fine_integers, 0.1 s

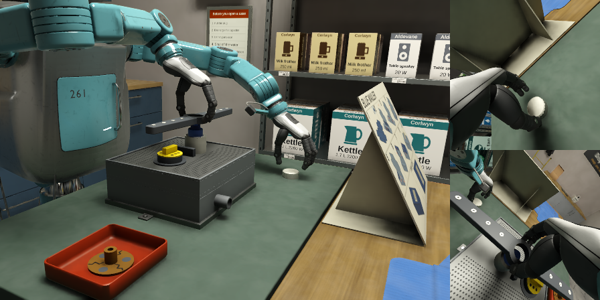R 453 30 188, 0 0 -100, 100 -1 0, 50, tips 15 15 124, 24 80 125, 6 79 125. L 630 258 43, 0 0 -100, -100 -1 0, 60, tips 15 -9 124, 24 -84 125, 7 -84 125. Base. Camera 932 -725 348, -45 85 -26, 88 47 3
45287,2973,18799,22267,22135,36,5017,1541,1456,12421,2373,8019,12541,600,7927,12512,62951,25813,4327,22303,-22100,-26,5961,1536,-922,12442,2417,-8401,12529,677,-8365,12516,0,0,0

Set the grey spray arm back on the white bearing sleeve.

45296,2930,18345,22153,22268,31,3530,1629,3311,12117,2268,6960,12426,601,6982,12312,62956,25804,4385,22305,-22103,-29,5934,1526,-939,12445,2419,-8380,12528,680,-8345,12512,0,7,3
